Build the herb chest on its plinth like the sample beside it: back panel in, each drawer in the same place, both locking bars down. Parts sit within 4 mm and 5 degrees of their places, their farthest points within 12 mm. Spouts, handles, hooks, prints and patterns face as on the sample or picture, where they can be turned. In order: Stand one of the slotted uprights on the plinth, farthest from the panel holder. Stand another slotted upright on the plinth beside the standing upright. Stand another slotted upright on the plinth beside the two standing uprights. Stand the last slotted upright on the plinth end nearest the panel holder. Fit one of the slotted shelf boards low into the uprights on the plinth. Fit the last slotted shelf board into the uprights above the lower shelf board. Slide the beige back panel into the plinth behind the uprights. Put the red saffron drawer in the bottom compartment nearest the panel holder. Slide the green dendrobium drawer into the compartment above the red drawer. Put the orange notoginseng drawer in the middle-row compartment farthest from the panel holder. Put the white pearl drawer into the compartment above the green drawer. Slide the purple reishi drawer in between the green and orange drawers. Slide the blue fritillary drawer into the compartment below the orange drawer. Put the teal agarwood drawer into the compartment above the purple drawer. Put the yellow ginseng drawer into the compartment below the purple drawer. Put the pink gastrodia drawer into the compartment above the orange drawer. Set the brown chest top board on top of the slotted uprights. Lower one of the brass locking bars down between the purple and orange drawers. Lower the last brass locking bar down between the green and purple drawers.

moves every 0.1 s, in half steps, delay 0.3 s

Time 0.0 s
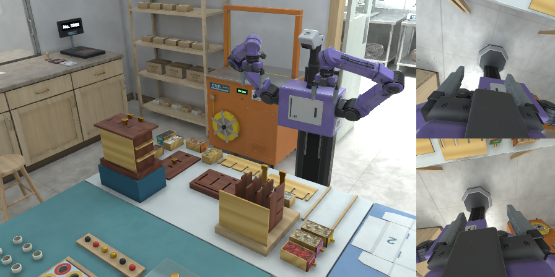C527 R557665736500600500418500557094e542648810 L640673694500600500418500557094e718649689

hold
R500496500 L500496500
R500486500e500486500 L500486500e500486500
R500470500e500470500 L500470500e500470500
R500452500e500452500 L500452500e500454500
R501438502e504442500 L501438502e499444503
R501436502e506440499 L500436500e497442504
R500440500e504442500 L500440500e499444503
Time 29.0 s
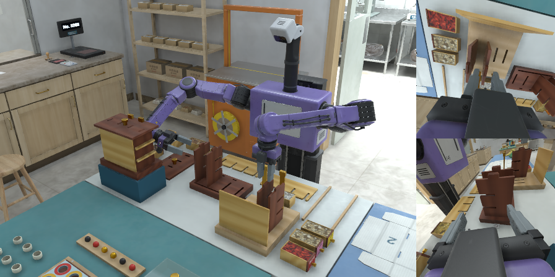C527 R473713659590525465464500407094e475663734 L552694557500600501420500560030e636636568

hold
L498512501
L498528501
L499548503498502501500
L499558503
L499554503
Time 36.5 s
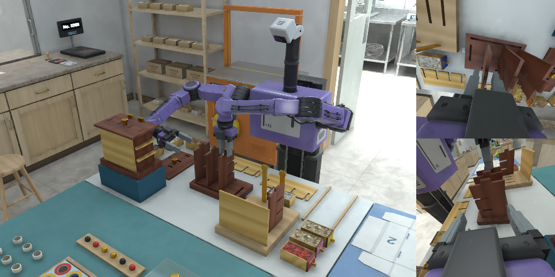C527 R472709657583527451448506415094e480674745 L518701621500600500421500562030e594637587

R485456483515548499500 L569496385
R485458485515546499500 L569502385
R485462488515546499500 L570504387
R486466489512546498500 L570504387
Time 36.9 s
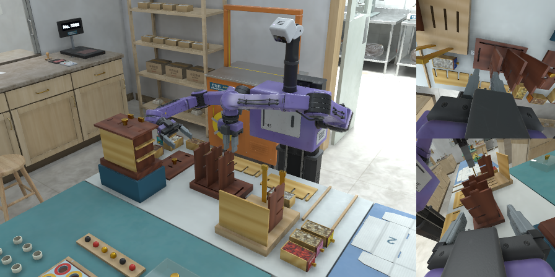C527 R469701654566532432426513434094e489687754 L524693610500600500421500562030e603633582

R486470489512548498500 L569504385
R486472489513548500500 L569504385
R486472489515548499500 L570506387
R486476491515546499500 L572506386499498498500
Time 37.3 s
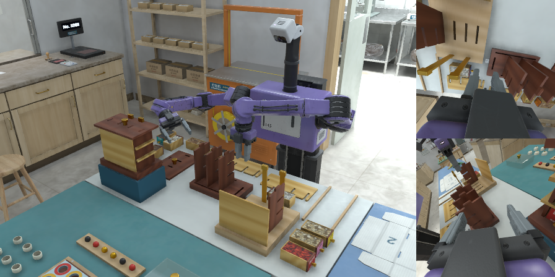C527 R467695652546538420411518458094e495691758 L536693591500600500421500562030e618633573

R486478491513546500500 L571504389
R486480494513546500500 L572502391
R486480494513548500500 L570498396
R487480496513548500500 L559498413
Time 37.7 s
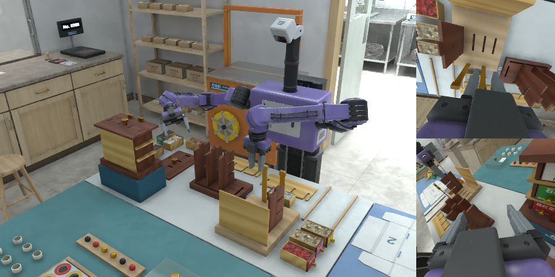C527 R464690650523545414403522486094e500692761 L547694572500600500421500562030e631635569

R487480496513548500500 L543498435500500500500
R486480498513546500500 L524498463
R484480499515546499500
R486482498515546499500
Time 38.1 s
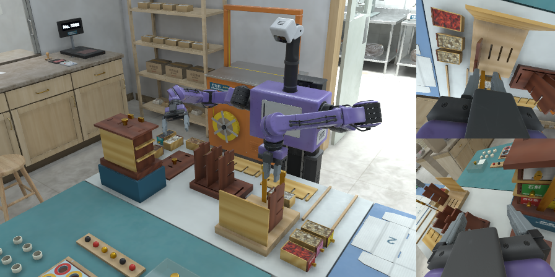C527 R462687649499552415403522514094e502689764 L559694554500600500421500561030e642637568

R486480498515548499500
R487480498513548500500
R487480500513548500500
R487480500513548500500
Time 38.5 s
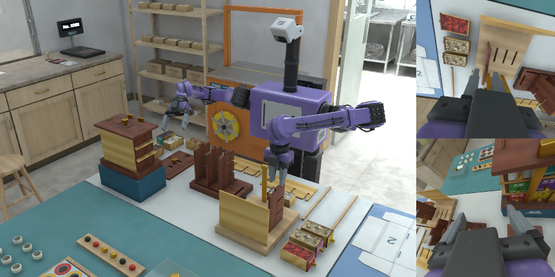C527 R459684649477559423411520541094e499684764 L562694550500600500421500561030e644637568

R488480502514548497500
R489480501515548499500
R489480501515548499500
R489480501513548500500
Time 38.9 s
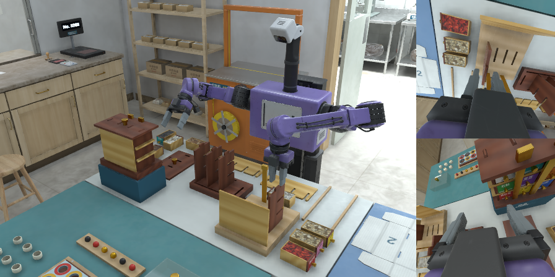C527 R457680649457565437426515566094e493677760 L562694550500600500421500561030e644637568

R490478503513548500500
R493478504513548500500
R493478504513546500500
R495482503511538499500
